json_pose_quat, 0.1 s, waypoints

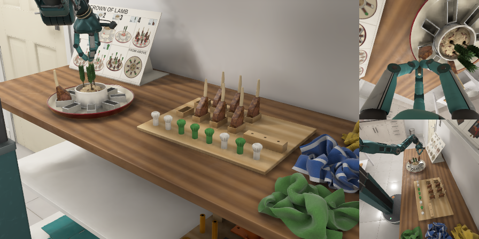R 516 424 1002, 0 5 -100, -99 -16 0, 3, tips 0 -9 152, 9 5 152, -10 6 152. Base. Camera -402 -833 1415, 68 61 -40, 66 -75 -1
{"arm": {"position": [0.516, 0.424, 1.002], "rotation": [0.017, -0.761, 0.648, 0.017], "gripper": 0.003, "thumb": [0.000, -0.009, 0.152], "index": [0.009, 0.005, 0.152], "middle": [-0.010, 0.006, 0.152]}, "base": [0.000, 0.000, 0.000]}

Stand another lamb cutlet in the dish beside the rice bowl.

{"arm": {"position": [0.515, 0.424, 0.991], "gripper": 0.001, "thumb": [0.000, 0.005, 0.144], "index": [-0.009, -0.004, 0.140], "middle": [0.009, -0.005, 0.139]}, "base": [0.000, 0.000, -0.001]}
